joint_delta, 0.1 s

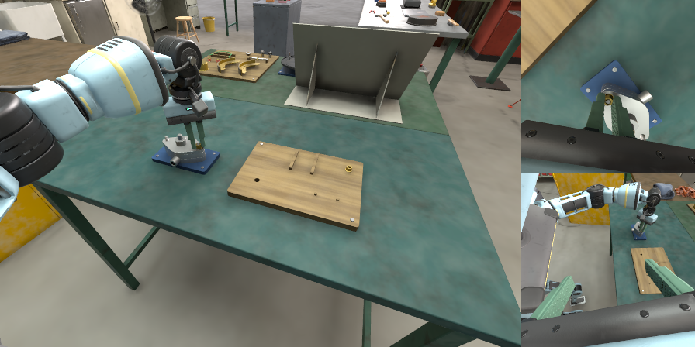R joints 114 48 -21 120 -57 91 -6, 345 -166 397, 15 81 -57, 98 -4 19, 110. L joints 120 29 -85 54 -92 94 -125, 666 288 68, 0 -1 -100, -51 86 -1, 12. Torso joints 376. Camera 206 18 424, 72 16 -68, 22 -98 0

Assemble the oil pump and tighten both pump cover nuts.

L500503500506499498256488
